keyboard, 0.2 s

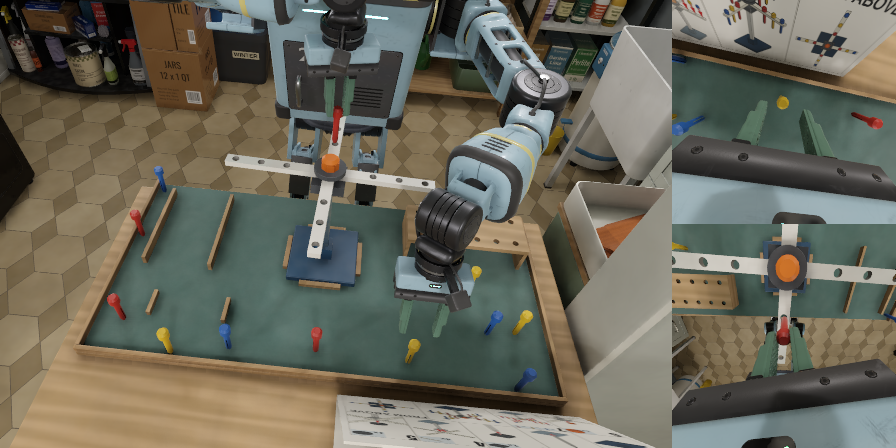R 33 455 667, 0 100 0, -98 0 -17, 17. L 181 661 369, -3 96 -26, -100 0 9, 44. Base. Camera 1630, 5 75 66, 100 -7 0

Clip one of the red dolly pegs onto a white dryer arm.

R> d1 f15 w1 x8
